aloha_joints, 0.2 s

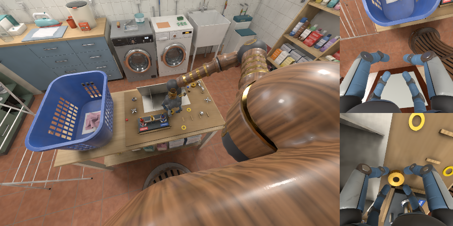R joints 56 88 -125 115 71 -60 -70, 544 -291 849, 0 0 -100, -71 71 0, 64, tips 0 -42 179, 42 0 179, 0 42 179, -41 0 179. L joints 102 101 -65 131 115 -101 144, 385 479 1306, 0 0 -100, 34 -94 0, 60, tips 0 40 178, 40 0 178, 0 -40 179, -40 0 178. Torso joints 416. Base. Head -28 58. Camera 95 -31 1645, 46 -25 -85, -47 -88 0
[1.775, 1.760, -1.131, 2.291, 2.010, -1.758, 2.517, 0.31, 0.000, 0.040, 0.178, 0.040, 0.000, 0.178, 0.000, -0.040, 0.179, -0.040, 0.000, 0.178, 0.975, 1.535, -2.187, 2.010, 1.237, -1.039, -1.219, 0.33, 0.000, -0.042, 0.179, 0.042, 0.000, 0.179, 0.000, 0.042, 0.179, -0.041, 0.000, 0.179, 0.416, 0.000, 0.000, 0.000, -0.489, 1.016]

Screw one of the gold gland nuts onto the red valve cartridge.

[1.775, 1.760, -1.131, 2.291, 2.010, -1.758, 2.517, 0.31, 0.000, 0.040, 0.178, 0.040, 0.000, 0.179, 0.000, -0.040, 0.178, -0.040, 0.000, 0.179, 0.970, 1.519, -2.197, 1.996, 1.222, -1.034, -1.218, 0.33, 0.000, -0.042, 0.179, 0.042, 0.000, 0.179, 0.000, 0.041, 0.179, -0.042, 0.000, 0.179, 0.416, 0.000, 0.000, 0.000, -0.488, 1.016]
